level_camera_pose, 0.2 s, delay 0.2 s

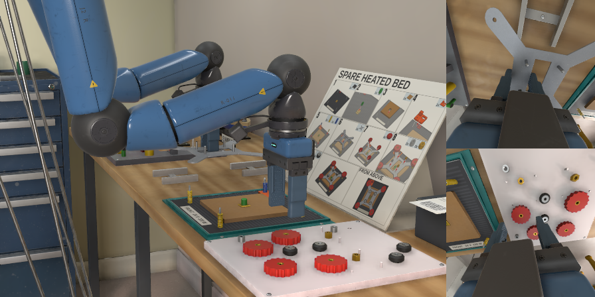R 109 338 1145, 0 100 0, 37 0 -93, 64. L -35 343 1697, 0 100 1, 37 1 -93, 38. Base. Camera 405, 0 20 98, 100 0 0
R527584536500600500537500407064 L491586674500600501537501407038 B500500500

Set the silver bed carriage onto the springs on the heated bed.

R527585536 L495586651500600501537501407000
